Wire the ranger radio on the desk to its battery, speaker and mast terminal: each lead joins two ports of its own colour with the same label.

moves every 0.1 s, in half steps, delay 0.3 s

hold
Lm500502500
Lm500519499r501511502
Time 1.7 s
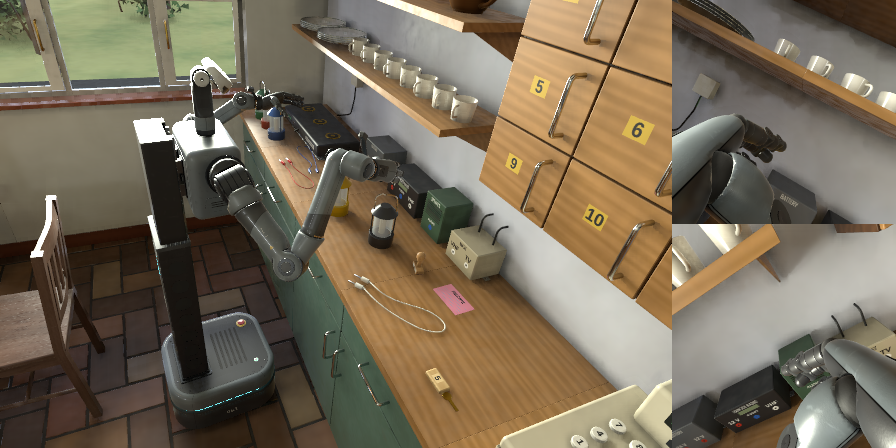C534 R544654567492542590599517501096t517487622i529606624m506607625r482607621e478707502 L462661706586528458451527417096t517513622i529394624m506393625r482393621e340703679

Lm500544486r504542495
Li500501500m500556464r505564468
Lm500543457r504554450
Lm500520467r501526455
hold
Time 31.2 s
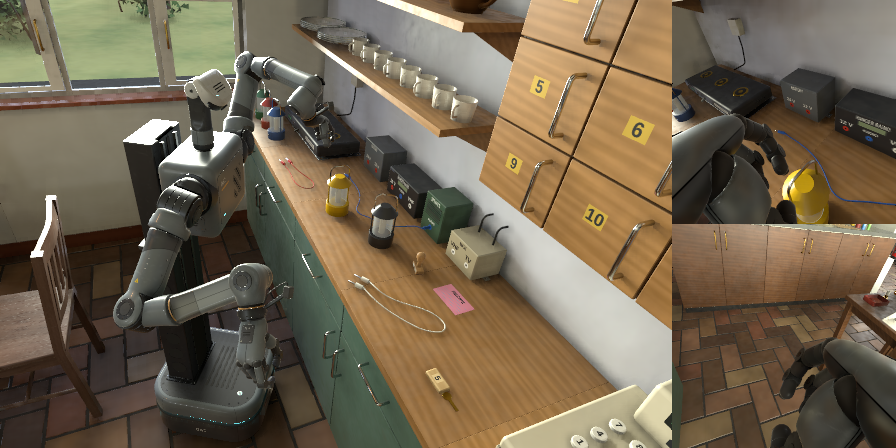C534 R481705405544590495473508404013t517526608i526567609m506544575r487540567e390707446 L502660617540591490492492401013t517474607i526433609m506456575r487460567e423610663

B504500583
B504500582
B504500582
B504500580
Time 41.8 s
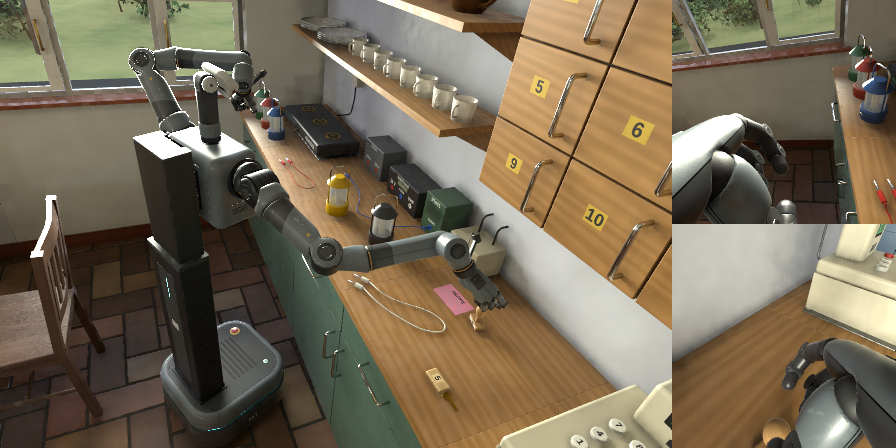C534 R623717484531590531558508419030t517515608i527578609m506544575r487540567e504689491 L420660682532591525573493432013t517474607i526433609m506456575r487460567e336610647

R481484505498474504500t500502499i500498499
R477482506498468504500t500505499i500496498m500500498r500500498
R472482507498464504500t499500500i500497500m500499500r500501500e482488474
R469486509498464504500t500502501r500500501
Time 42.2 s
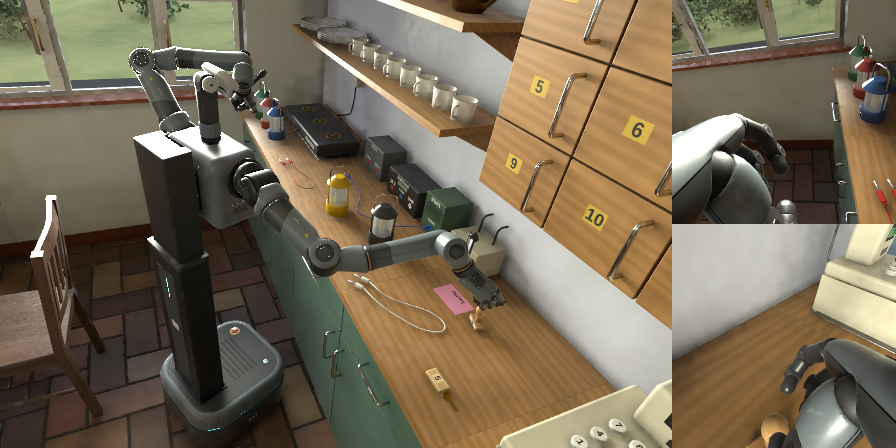C534 R621716484527590533565509424020t517521608i526570609m506544575r487540567e502689489 L420660682532591525573492432013t517474607i526433609m506456575r487460567e336610647

R457490514498464504500t500502500m500500501r500500501
R444496517501464504500t500504500
R431500520500464503500t501502499i500497499m500500499r500500499
R424504523500464503500t501506498i500493497m500500497r500500497
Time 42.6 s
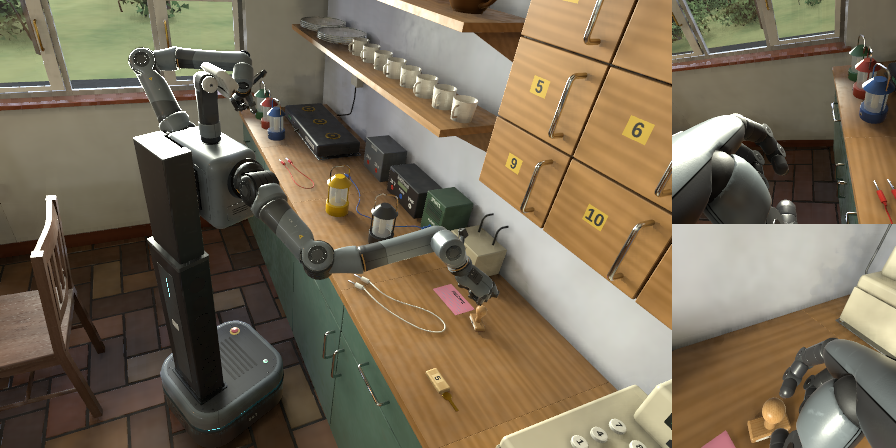C534 R612712487513592537584509447016t517522608i526567609m506543575r487540567e496688483 L420660682532591525573492432013t517474607i526433609m506456575r487460567e336610647

R419506524501464502500t500499500i500499500m500500501r500500501
R418508525501464502500t499500501i500502501m500500501r500500501
R419508527500464503500t499499501
R419508527501462504500
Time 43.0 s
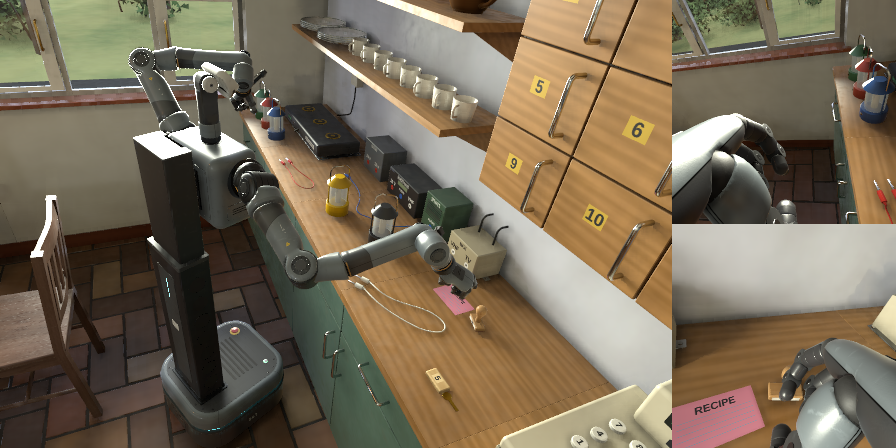C534 R596713492502592539595510472009t518527606i525562607m506544573r487540565e485693477 L420660682532591525573493432013t517474607i526433609m506456575r487460567e336610647

R419510524501462504500
R419512524501464502500e450512486
R417518528500464500500
R414526530500464500500
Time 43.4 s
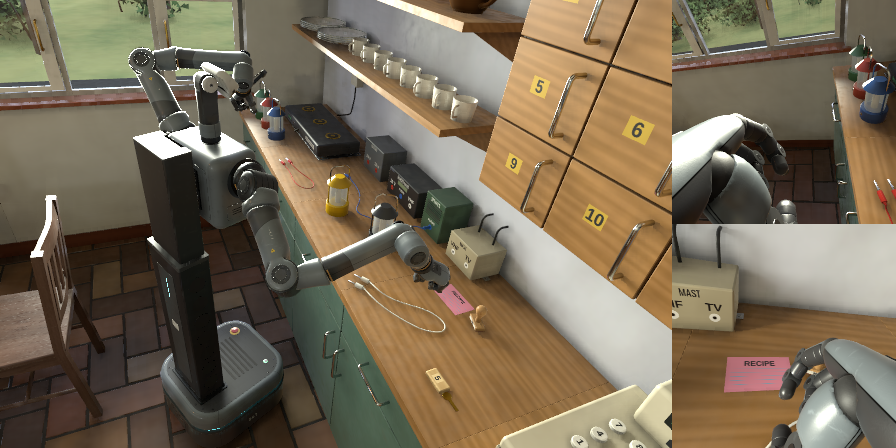C534 R580714497492592538599511496012t517526607i526566609m506544575r487540567e476697475 L420660682532591525573493432013t517474607i526433609m506456575r487460567e336610647

R415538532499464498500
R417548534499464496500
R417552534501466494500
R421550530499468496500
